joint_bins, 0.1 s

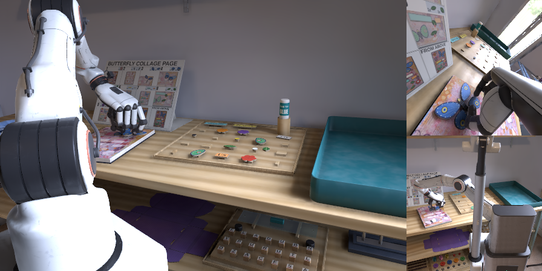R joints -58 47 64 -65 112 95, 490 467 24, 0 0 -100, 36 -93 0, 16, tips 25 40 155, 25 90 157, 9 64 89, -15 61 79, -31 60 72. Torso joints 401. Base. Camera -88 -465 353, 69 66 -31, 68 -73 -4

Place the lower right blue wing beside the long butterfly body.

128 128 129 129 127 129 3 128 128 128 128 128 128 128 128 128 128 128 128 128 128 128 128 128 128 128
